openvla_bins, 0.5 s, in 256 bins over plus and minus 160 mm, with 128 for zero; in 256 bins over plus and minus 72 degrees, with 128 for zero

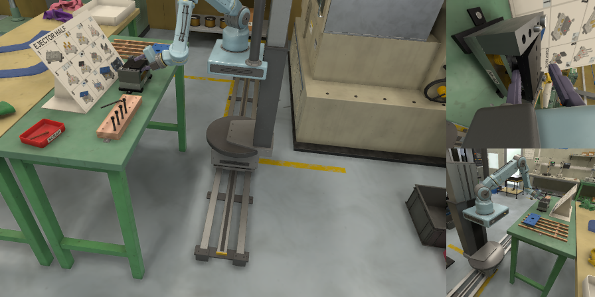R -368 -369 1516, -90 25 35, -41 -74 -53, 42. Base. Camera 1597, 4 -77 -63

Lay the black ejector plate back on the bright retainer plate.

127 129 129 124 145 107 150 128 128 128
